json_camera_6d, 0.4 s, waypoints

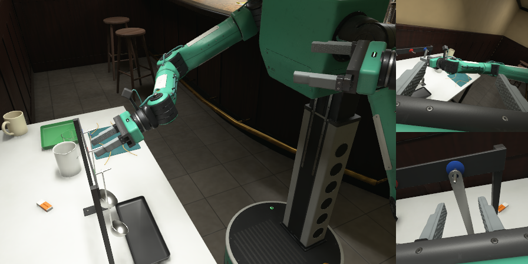R -277 39 850, -85 51 -16, -43 -47 77, 50. L 215 -136 595, -85 -21 49, 50 -62 60, 110. Camera 749, -1 -85 -52
{"right": {"position": [-0.277, 0.039, 0.850], "rotation": [-0.316, -0.726, -0.611, -0.428, -0.465, 0.775], "gripper": 0.050}, "left": {"position": [0.215, -0.136, 0.595], "rotation": [-0.179, -0.753, -0.633, 0.496, -0.625, 0.603], "gripper": 0.110}}

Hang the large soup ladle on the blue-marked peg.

{"right": {"position": [-0.262, 0.033, 0.856], "rotation": [-0.316, -0.726, -0.611, -0.428, -0.466, 0.775], "gripper": 0.050}, "left": {"position": [0.215, -0.136, 0.595], "rotation": [-0.179, -0.755, -0.631, 0.496, -0.623, 0.605], "gripper": 0.110}}
